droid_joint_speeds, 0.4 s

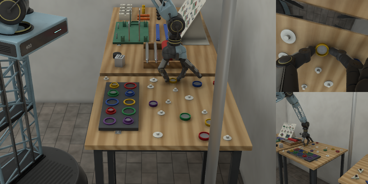R joints -33 54 -2 94 3 33 -6, 664 379 27, 0 0 -100, 81 58 0, 35, tips 0 -30 176, 30 125 157, 0 28 178, -30 125 157. Torso joints 618. Camera 1299 -1281 934, -39 78 -49, 90 44 0

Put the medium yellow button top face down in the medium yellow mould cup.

[0.05, -0.20, 0.00, 0.16, -0.01, 0.04, -0.04, 0.87, 0.000, 0.000, 0.000, 0.000, -0.019, 0.014, 0.000, 0.000, 0.000, 0.000, -0.019, 0.015, 0.000]
